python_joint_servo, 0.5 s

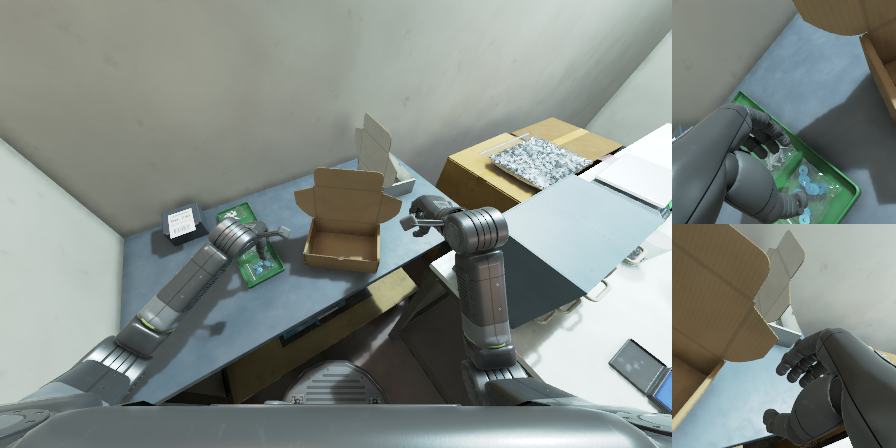R joints 13 13 -6 130 7 -90 18, 450 -210 209, 25 6 -97, 97 -6 25, 38, tips 15 20 124, 21 73 125, 4 74 125, -13 74 122, -27 76 109. L joints 19 34 -31 114 13 -84 47, 454 219 89, 1 -1 -100, -98 -17 0, 52, tips 15 -13 125, 21 -81 126, 4 -81 125, -13 -81 121, -28 -83 109. Torso joints 396. Base. Head 0 50. Camera 68 1 664, 64 0 -77, 0 -100 0
right.servo_j([0.229, 0.235, -0.106, 2.276, 0.127, -1.578, 0.316])
right.gripper.move(0.038)
right.move_thumb(0.015, 0.020, 0.124)
right.move_index(0.021, 0.073, 0.125)
right.move_middle(0.004, 0.074, 0.125)
right.move_ring(-0.013, 0.074, 0.122)
right.move_little(-0.027, 0.076, 0.109)
left.servo_j([0.335, 0.585, -0.541, 1.985, 0.224, -1.466, 0.827])
left.gripper.move(0.052)
left.move_thumb(0.015, -0.013, 0.125)
left.move_index(0.021, -0.081, 0.126)
left.move_middle(0.004, -0.081, 0.125)
left.move_ring(-0.013, -0.081, 0.121)
left.move_little(-0.028, -0.083, 0.109)
torso.move(0.396)
base.move(0.000, 0.000, 0.000)
head.move(0.000, 0.872)

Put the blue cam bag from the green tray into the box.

right.servo_j([0.229, 0.236, -0.105, 2.276, 0.128, -1.577, 0.315])
right.gripper.move(0.039)
left.servo_j([0.299, 0.489, -0.519, 1.970, 0.007, -1.666, 1.085])
left.gripper.move(0.055)
left.move_thumb(0.015, -0.012, 0.125)
left.move_middle(0.004, -0.082, 0.125)
left.move_little(-0.027, -0.084, 0.109)
